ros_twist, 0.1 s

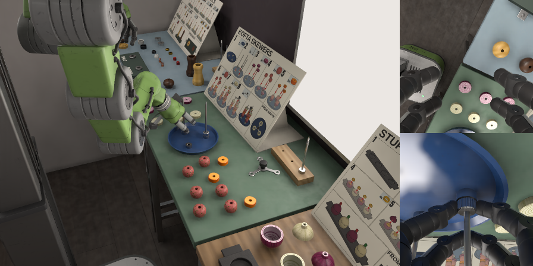R 414 204 37, 58 13 -81, -22 98 0, 13, tips 19 -14 146, 18 15 146, -18 5 144, -18 -5 145. L 288 517 240, 0 0 -100, 93 36 0, 56, tips 18 36 146, 18 -36 146, -18 -35 146, -18 36 146. Base. Camera 11 -794 795, 33 73 -59, 91 -42 -1

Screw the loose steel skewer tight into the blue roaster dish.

right_twist: {linear: {x: 0.000, y: -0.009, z: 0.004}, angular: {x: 0.01, y: -0.01, z: -0.69}}
right_gripper: {position: 0.000}
right_thumb: {thumb_x: 0.000, thumb_y: 0.000, thumb_z: 0.000}
right_index: {index_x: 0.000, index_y: 0.000, index_z: 0.000}
right_middle: {middle_x: 0.000, middle_y: 0.000, middle_z: 0.000}
right_ring: {ring_x: 0.000, ring_y: 0.000, ring_z: 0.000}
left_twist: {linear: {x: 0.000, y: 0.000, z: 0.000}, angular: {x: 0.00, y: 0.00, z: 0.00}}
left_gripper: {position: 0.056}
left_thumb: {thumb_x: 0.000, thumb_y: 0.000, thumb_z: 0.000}
left_index: {index_x: 0.000, index_y: 0.000, index_z: 0.000}
left_middle: {middle_x: 0.000, middle_y: 0.000, middle_z: 0.000}
left_ring: {ring_x: 0.000, ring_y: 0.000, ring_z: 0.000}
cmd_vel: {linear: {x: 0.000, y: 0.000}, angular: {z: 0.00}}
